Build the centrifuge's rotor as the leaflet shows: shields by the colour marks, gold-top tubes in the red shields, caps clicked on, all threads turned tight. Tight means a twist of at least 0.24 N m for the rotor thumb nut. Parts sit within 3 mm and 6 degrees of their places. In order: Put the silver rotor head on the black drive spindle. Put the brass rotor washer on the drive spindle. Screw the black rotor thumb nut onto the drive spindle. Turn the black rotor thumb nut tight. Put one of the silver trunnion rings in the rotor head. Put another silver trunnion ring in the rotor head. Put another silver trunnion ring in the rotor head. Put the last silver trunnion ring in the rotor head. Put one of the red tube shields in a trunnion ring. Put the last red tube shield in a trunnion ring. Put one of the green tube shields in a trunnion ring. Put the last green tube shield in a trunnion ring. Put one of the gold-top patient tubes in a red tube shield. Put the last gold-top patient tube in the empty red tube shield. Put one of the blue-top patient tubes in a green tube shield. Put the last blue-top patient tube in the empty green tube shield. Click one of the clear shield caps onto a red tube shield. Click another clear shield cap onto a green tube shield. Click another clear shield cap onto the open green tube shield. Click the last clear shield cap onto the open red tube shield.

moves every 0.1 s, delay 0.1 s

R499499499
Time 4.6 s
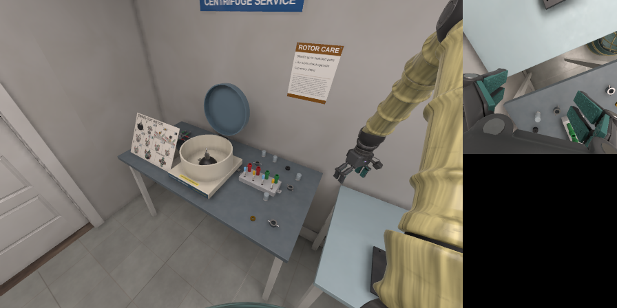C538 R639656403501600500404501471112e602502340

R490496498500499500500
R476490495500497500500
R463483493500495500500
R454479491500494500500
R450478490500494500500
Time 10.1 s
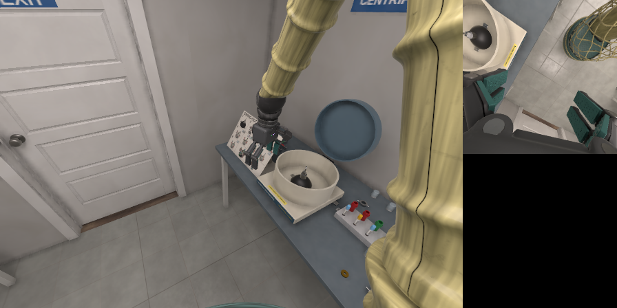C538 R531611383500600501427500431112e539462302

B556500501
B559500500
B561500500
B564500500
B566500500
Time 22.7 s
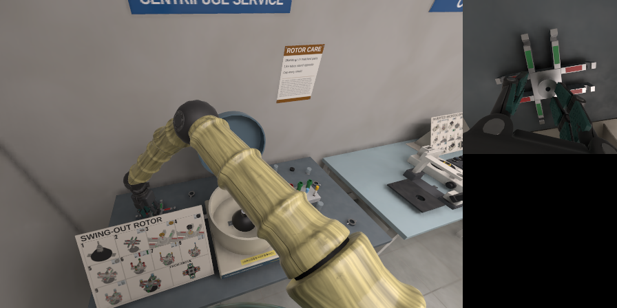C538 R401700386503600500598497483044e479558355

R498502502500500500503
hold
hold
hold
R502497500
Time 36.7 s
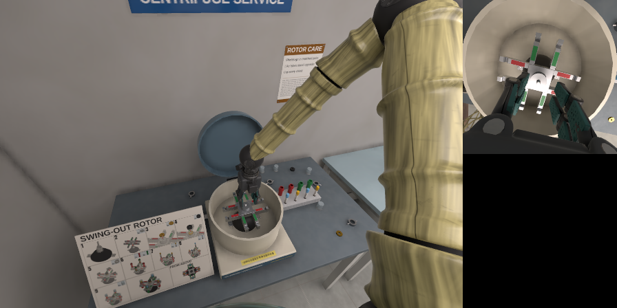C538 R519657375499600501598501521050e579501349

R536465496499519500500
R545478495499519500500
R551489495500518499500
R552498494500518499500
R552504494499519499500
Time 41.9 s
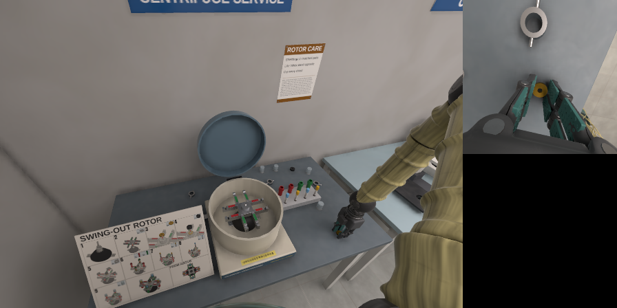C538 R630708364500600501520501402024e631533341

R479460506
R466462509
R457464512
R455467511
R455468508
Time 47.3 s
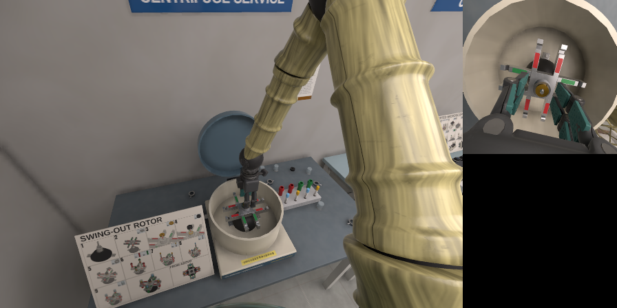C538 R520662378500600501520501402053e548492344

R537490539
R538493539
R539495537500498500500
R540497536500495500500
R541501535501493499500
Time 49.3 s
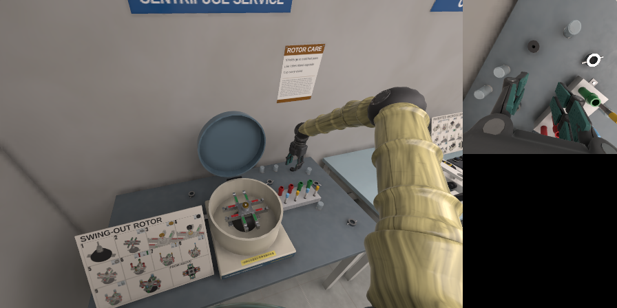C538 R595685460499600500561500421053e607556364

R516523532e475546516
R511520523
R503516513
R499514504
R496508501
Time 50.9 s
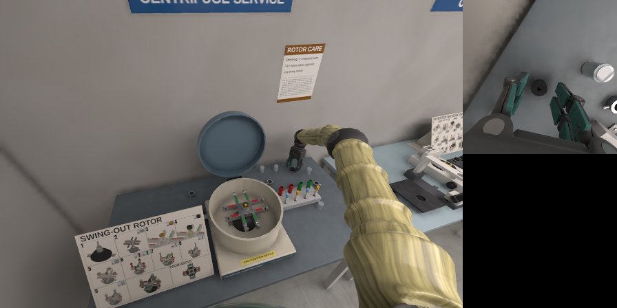C538 R603706476499600501562501422053e593589371

R500501499
hold
R499499500500500499464
hold
hold
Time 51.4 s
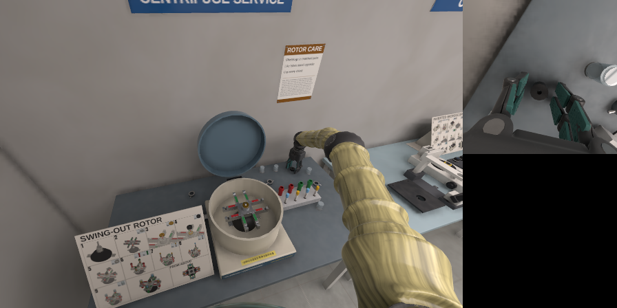C538 R603708476500600501562501422053e593591371

R500499499
hold
hold
hold
hold
R497484495500496500500
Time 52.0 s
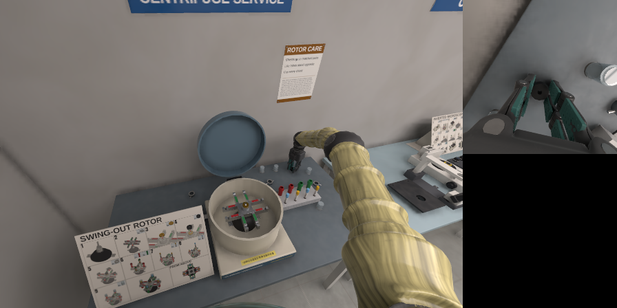C538 R602708476500600501562500422028e592591371

R494468490500492500500
R489458481500488501500e529446490
R484460471499485500500e534447484
R481461466499482500500e531445481
R479463464499481500500
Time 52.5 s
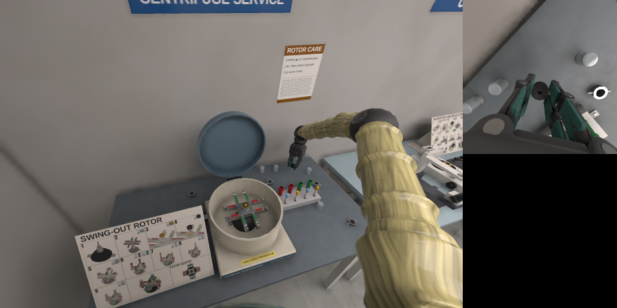C538 R599694468500600501574501433028e604570367

R477464461499481500500
R477464460499481500500
R476466459498481500500
R477469459498481500500
R476471459499481500500
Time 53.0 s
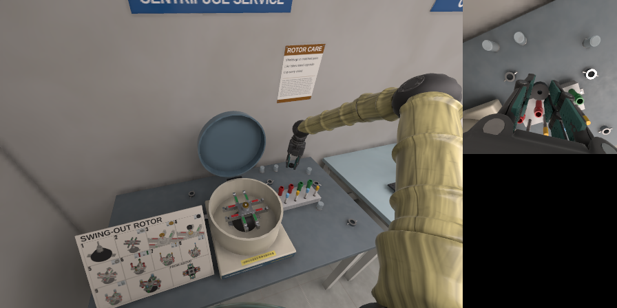C538 R586673446500600502594501467028e615543356

R473472460499481500500
R472472459498481500500
R472474458498481500500e512479481
R471476458499481500500e512481481
R471478458499481500500
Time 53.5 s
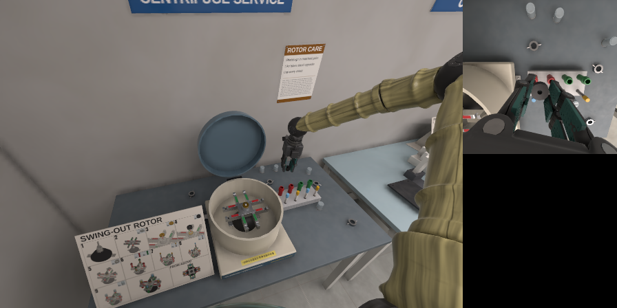C538 R572659423499600501600501502028e623527345

R469479458499481500500
R467481458499481500500
R466483458499481500500
R465486458499481500500e496487494
R463489459499481500500e493489498
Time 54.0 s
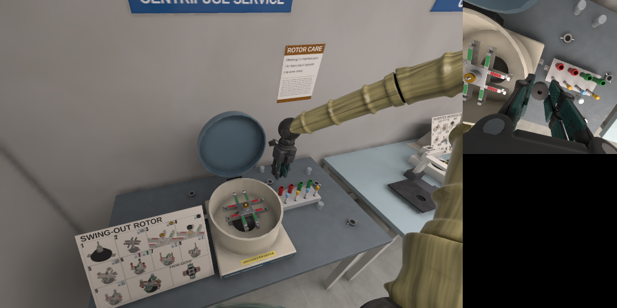C538 R554649401499600501593500537028e624517337

R461493461499481500500e488490502
R458498463499481500500e481491507
R456503465499481500500e475493513
R455510470500481500500e469497519
R456517476500482500500e464502524
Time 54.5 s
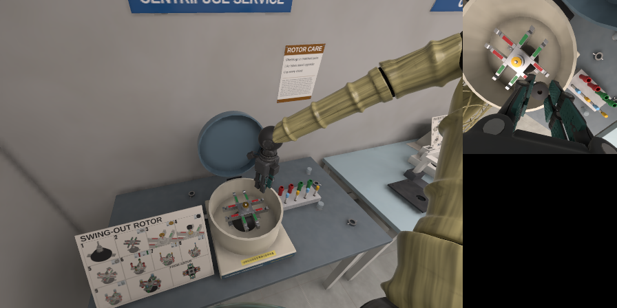C538 R532647381500600500574500567028e615511339

R463523485499487501500
R471524493499493501500
R484520498
R494514499
R499509500
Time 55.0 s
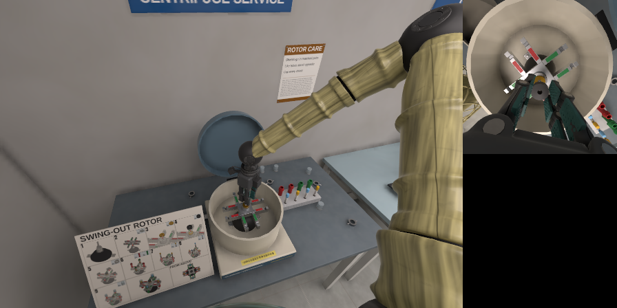C538 R518658375500600499562501578028e598513351

R500508500
R500506500
hold
hold
hold
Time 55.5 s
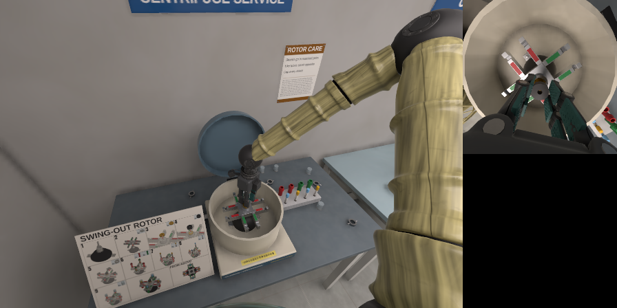C538 R518661375499600499562501578028e596515352

hold
hold
hold
hold
R498502500
R497505500
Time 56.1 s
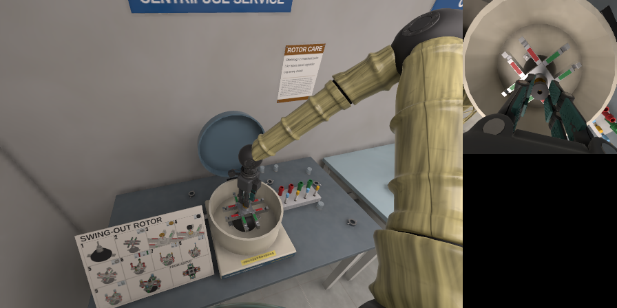C538 R518661375499600499562501578028e596515352

R498507500
R499508500
hold
hold
R500502500
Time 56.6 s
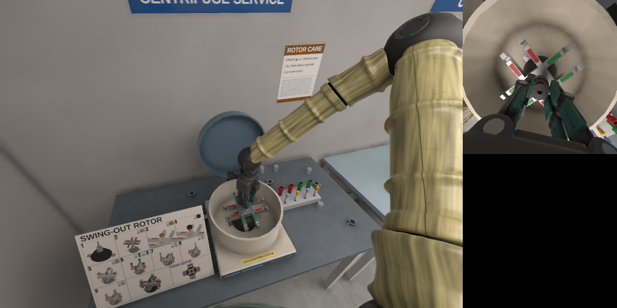C538 R517664375499600499562501578028e594516354

hold
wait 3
R499502500501521500500e494497500
R499502500500543500500
R499502500500551500500
R499502500500552500500e478485499
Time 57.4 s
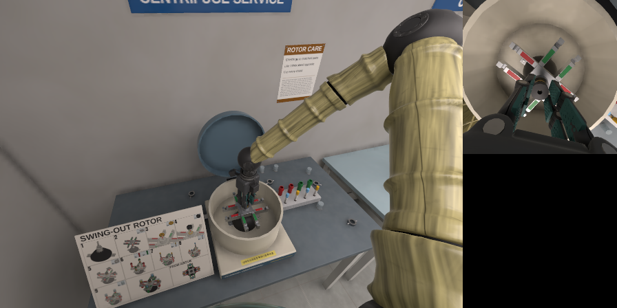C538 R517664375499600499583501556028e592514354

R499502500500553500500
R499502500500554500500e473484498
R499502500500555500500
R499502500500555500500
R499502500500554500500
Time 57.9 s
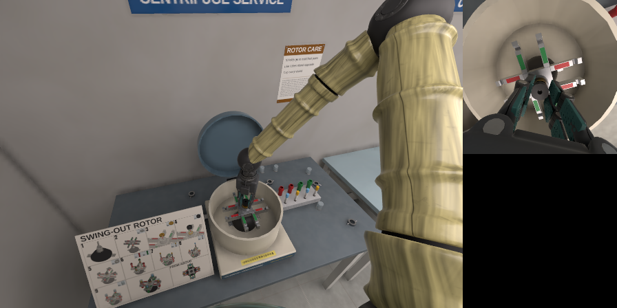C538 R517664375499600501592501460028e579505352

R499502500500555500500e461483494
R499502499500555500500
R499502499500555500500
R498502499499554500500
R498502499499555500500
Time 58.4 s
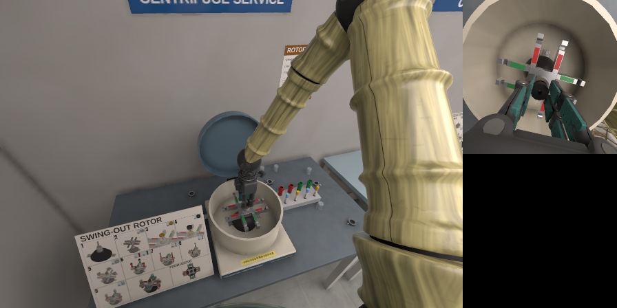C538 R517664375500600501515501401028e558496348

R499502499499554500500
R498503499499555500500
R498503499499555500500
R498503498499555500500
R498503498499555500500
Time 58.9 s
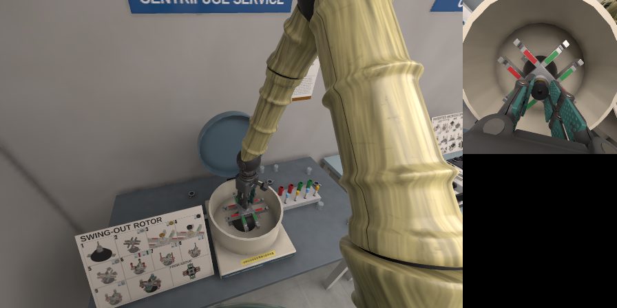C538 R517664376501600501430501429028e539492345

R498503498499554501500
R498503498499554501500
R498503498499555501500
R498503498499555501500
R498503498499555501500
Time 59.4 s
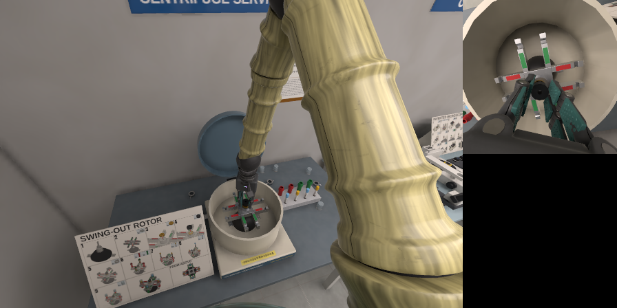C538 R517664376501600500405501532028e527491341

R497503498499554501500e485503498
R497503498499555501500
R497503498499554501500
R497503498499555501500
R497503498499555500500e479505495
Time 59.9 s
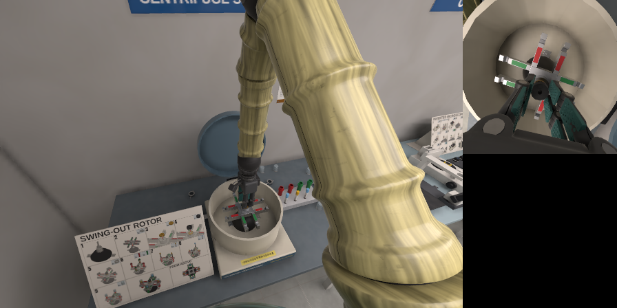C538 R517664376500600500478500598028e516492338

R497503498499554500500
R497503498499554501500
R497503498499555501500
R497503498499555501500
R496503498499554501500
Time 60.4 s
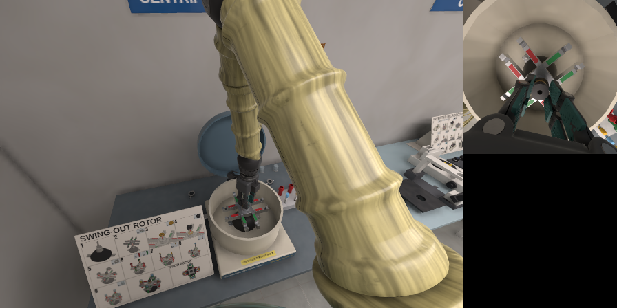C538 R517663376500600501572500570028e502494334

R496503498499536501500
R496503498499514501500
hold
hold
R497503498499501501517
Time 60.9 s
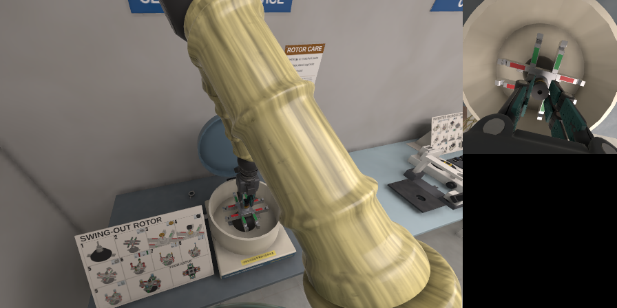C538 R517663376500600501597500524028e491497330

hold
R497503498499500501500
hold
R501499500500492500500
R501499500500471500500
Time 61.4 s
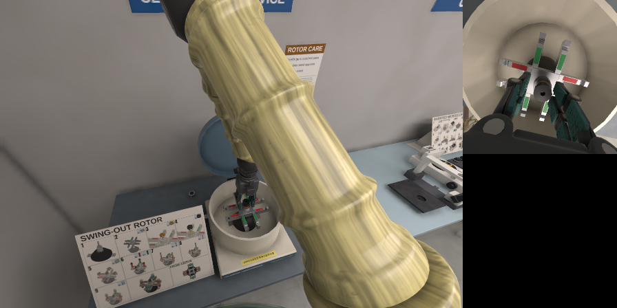C538 R517664375500600500597500523045e491498330

R500499500500454501500
R501500500501449501500
R500500500501447500500
R499500499500447500500
R499499499500448500500
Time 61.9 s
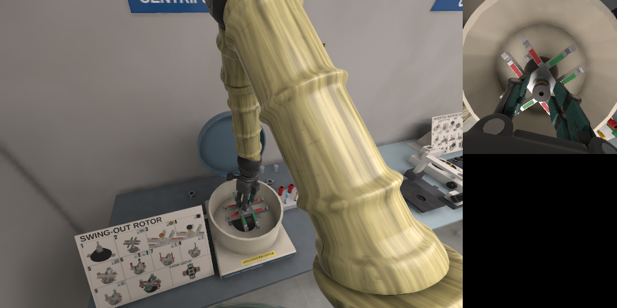C538 R517664375499600500552500586045e506494335

R500499500500447500500
R501500500500448500500
R500500500500448501500
R500499500501448500500
R500499500501448500500
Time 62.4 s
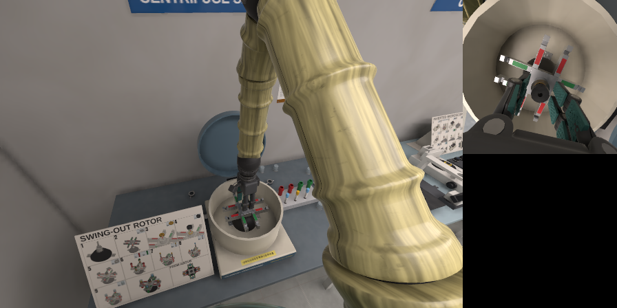C538 R517664375500600499465501594045e519492339

R500500499500448500500
R500500500500448500500
R500500500500448500500
R500500500500448500500
R500500500500448500500e524501507
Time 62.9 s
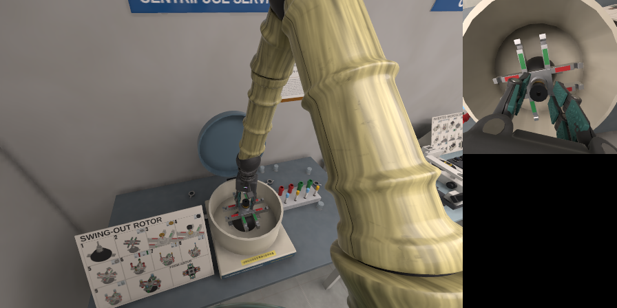C538 R517664375501600500401501511045e529492342

R500499500501448500500
R500499500501448500500
R500500500500448500500
R500500500500448500500
R500500500500448500500
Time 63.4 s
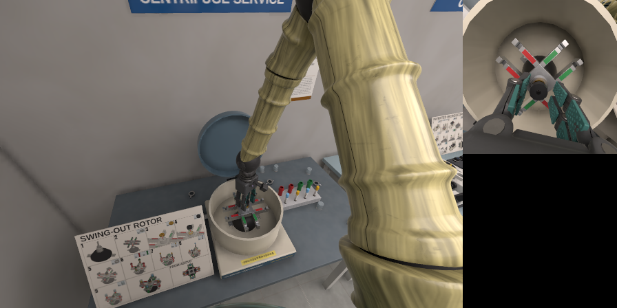C538 R517664375501600500437501422045e542493345

R500500500500448500500
R500500500500448500500e540511509
R500500500500448500500
R500500500500448500500
R500499500500448500500
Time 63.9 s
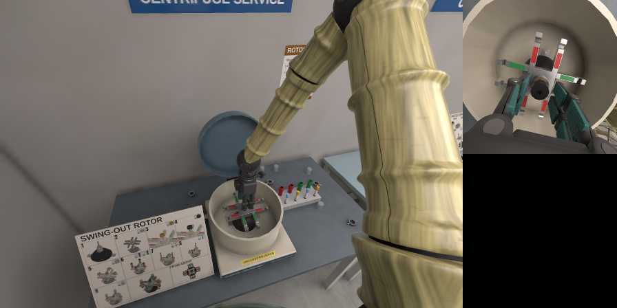C538 R517664375500600500531500405045e561498350

R500499500500447501500
R500500500500447501500e539519506
R500500500501448500500
R500500500501448500500e529518504
R499500500500447500500
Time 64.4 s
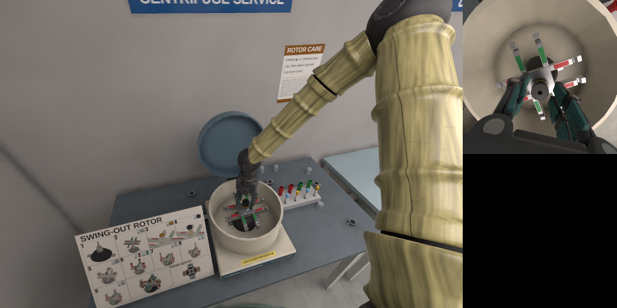C538 R517665375499600501597501475045e580507353

R500500500500447500500
R500500500500447500500e521516502
R500499500500455500500
R500500499500476500500
R499500499
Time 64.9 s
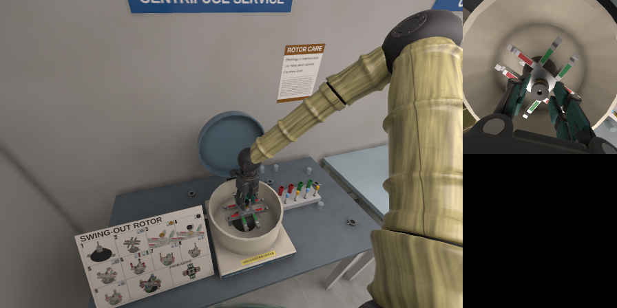C538 R517664375499600500577501564045e593516354

hold
hold
R500500500500500500471
hold
hold
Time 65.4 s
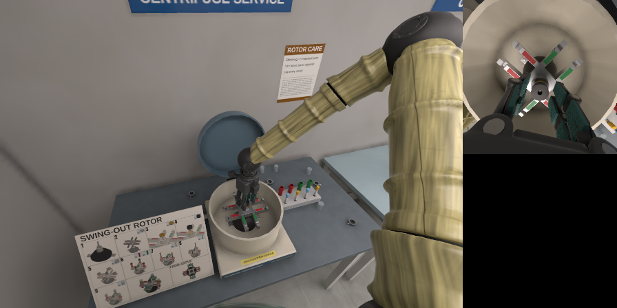C538 R517664375499600500573501569045e594516354

hold
R500500500500508500500
R500500500500528500500e492494499
R499500500500544500500
R499500500500551500500e482486498
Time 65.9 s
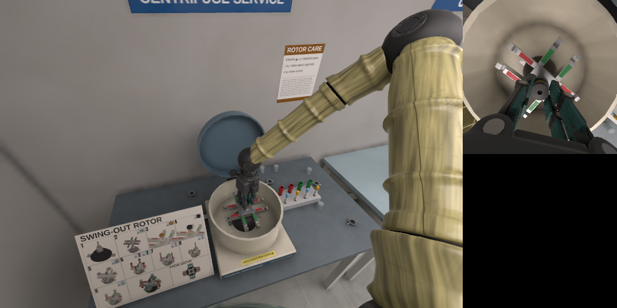C538 R517664375499600500584501554028e592515354

R499500500500552500500
R499500500500553500500
R499500500500553500500e473483497
R499500500500553500500
R499500500500554500500
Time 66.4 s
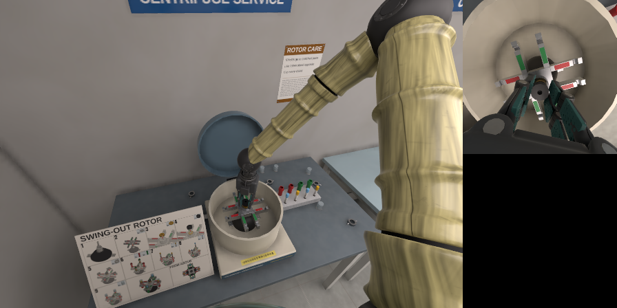C538 R517664375500600501595501470028e579506353

R499500499500554500500
R499500499500553500500
R499500499500554500500
R498500499499554500500
R498500499499554500500e466491493
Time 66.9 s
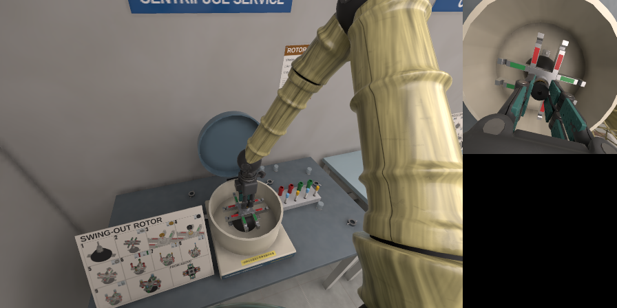C538 R517664375500600501515501401028e558497349

R498500499499553500500
R498500499499553500500
R498500499499553500500
R498500499499554500500
R498500498499554500500
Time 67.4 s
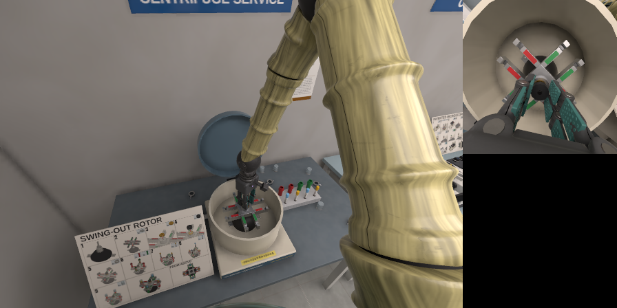C538 R517664375501600501423501436028e540492345

R498500498499554500500
R498500498499553501500
R498500498499553501500
R498500498499553501500e487501497
R498500498499554501500
